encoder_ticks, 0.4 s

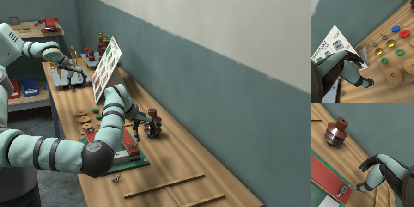R joints 88 58 -53 108 89 -105 99, 603 -139 898, 0 0 -100, 100 0 0, 40, tips 0 11 103, 18 63 105, 4 64 106. L joints 121 118 -92 136 -127 83 -141, 453 364 951, 0 0 -100, -97 -25 0, 53, tips 13 -7 104, 17 -72 105, 3 -72 105. Torso joints 123. Base. Camera 252 -1146 1493, 34 85 -40, 93 -37 -2
3049,2705,1440,3275,3057,854,3175,40,0,11,103,18,63,105,4,64,106,3423,3390,1005,3596,605,2993,439,53,13,-7,104,17,-72,105,3,-72,105,123,0,0,2048

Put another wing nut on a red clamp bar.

3037,2727,1460,3295,3070,878,3115,28,13,19,104,18,60,105,4,61,105,3424,3391,1005,3597,605,2994,439,53,13,-6,104,17,-72,105,3,-72,105,123,0,0,2048
